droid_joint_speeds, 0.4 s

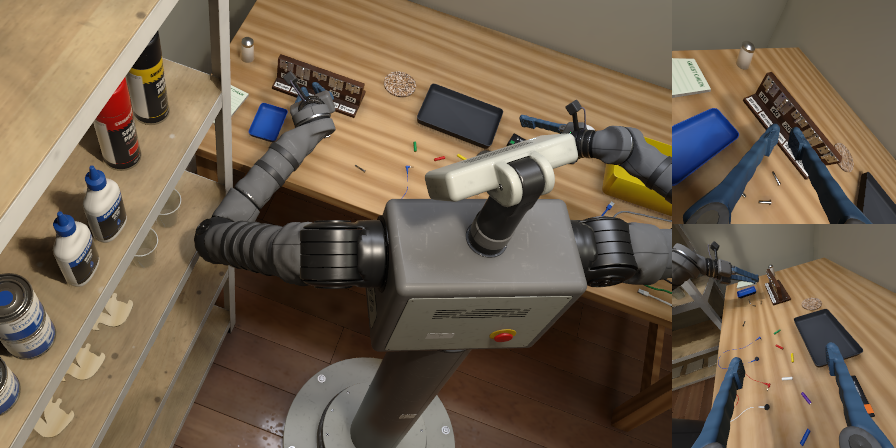R joints 9 81 -23 125 -86 37 -43, 474 -249 168, 47 69 -55, 82 -57 -2, 124. L joints 29 36 -38 109 31 -74 -88, 668 221 98, 83 -6 -55, 20 -90 40, 15. Camera -526 396 1495, 50 -13 -86, -7 -99 11

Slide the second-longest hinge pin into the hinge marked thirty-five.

[0.00, 0.00, 0.00, 0.00, 0.00, 0.00, 0.00, 0.00, 0.20, -0.36, 0.25, -0.27, 1.11, -1.43, 1.04, 0.88]
